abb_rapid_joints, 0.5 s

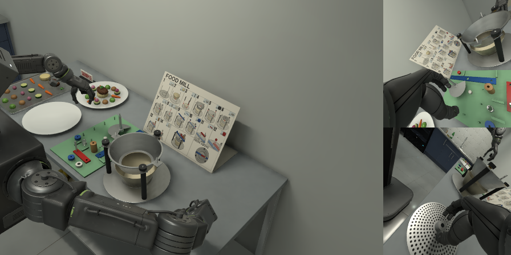R joints 81 67 -119 91 -46 42 87, 426 -306 28, 0 0 -100, 9 100 0, 37, tips 13 14 105, 20 64 105, 5 64 105, -8 34 55, -18 33 50. L joints 89 73 -94 96 103 -49 -24, 534 340 212, 0 0 -100, -76 65 0, 40, tips 13 -13 104, 20 -65 106, 5 -66 105, -8 -33 56, -18 -33 50. Torso joints 842. Base. Camera -152 -809 1063, 62 50 -60, 66 -75 5
T_ROB_R: MoveAbsJ [81.0,66.7,-119.4,90.9,-45.8,42.5,87.2], vmax, fine, tool0;
T_ROB_R: g_MoveTo 36.8;
T_ROB_R: Set_thumb [12.7,14.4,104.9];
T_ROB_R: Set_index [20.0,64.0,105.4];
T_ROB_R: Set_middle [5.2,63.7,105.4];
T_ROB_R: Set_ring [-8.0,33.6,55.4];
T_ROB_R: Set_little [-17.9,32.8,50.0];
T_ROB_L: MoveAbsJ [88.8,73.4,-94.4,95.7,103.2,-49.4,-23.7], vmax, fine, tool0;
T_ROB_L: g_MoveTo 40.2;
T_ROB_L: Set_thumb [12.7,-12.9,104.2];
T_ROB_L: Set_index [20.3,-65.5,105.6];
T_ROB_L: Set_middle [5.1,-65.9,105.0];
T_ROB_L: Set_ring [-7.9,-33.4,55.8];
T_ROB_L: Set_little [-17.9,-33.1,50.4];
Set_torso [842.1];
Set_base [0.0,0.0,0.0];

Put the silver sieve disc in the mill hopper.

T_ROB_R: MoveAbsJ [78.7,65.6,-118.9,89.3,-44.7,41.2,85.1], vmax, fine, tool0;
T_ROB_R: g_MoveTo 36.7;
T_ROB_R: Set_thumb [12.7,14.5,104.9];
T_ROB_R: Set_index [20.0,63.8,105.4];
T_ROB_R: Set_middle [5.2,63.6,105.5];
T_ROB_R: Set_ring [-8.0,33.6,55.1];
T_ROB_R: Set_little [-17.8,32.9,49.6];
T_ROB_L: g_MoveTo 40.4;
T_ROB_L: Set_thumb [12.8,-12.7,104.2];
T_ROB_L: Set_index [20.3,-65.4,105.6];
T_ROB_L: Set_middle [5.0,-65.9,105.0];
T_ROB_L: Set_ring [-8.0,-33.3,55.8];
T_ROB_L: Set_little [-17.8,-33.2,50.5];
Set_base [0.0,0.1,0.0];
